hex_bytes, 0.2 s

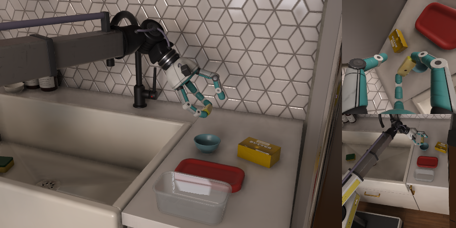R 107 351 902, 69 70 -19, -67 71 20, 61, tips 0 -37 146, 35 18 147, -34 18 146. Camera 495, 0 39 92, 100 0 0

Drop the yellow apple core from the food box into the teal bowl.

8008B58AF800800800AC9800800800800800800800800800
